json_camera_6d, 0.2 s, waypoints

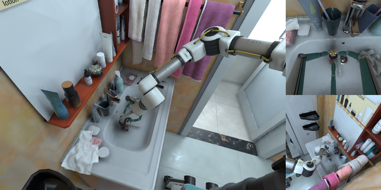R -108 134 889, -55 41 73, 67 -30 68, 43, tips 0 -28 199, 24 14 199, -24 14 199. Base. Camera 895, 6 -66 -75
{"arm": {"position": [-0.108, 0.134, 0.889], "rotation": [-0.498, -0.860, 0.109, 0.672, -0.304, 0.676], "gripper": 0.043, "thumb": [0.000, -0.028, 0.199], "index": [0.024, 0.014, 0.199], "middle": [-0.024, 0.014, 0.199]}, "base": [0.000, 0.000, 0.000]}

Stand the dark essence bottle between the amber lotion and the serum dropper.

{"arm": {"position": [-0.123, 0.145, 0.908], "rotation": [-0.497, -0.861, 0.108, 0.671, -0.303, 0.677], "gripper": 0.043, "thumb": [0.000, -0.028, 0.199], "index": [0.024, 0.014, 0.199], "middle": [-0.024, 0.014, 0.199]}, "base": [0.000, 0.000, 0.000]}
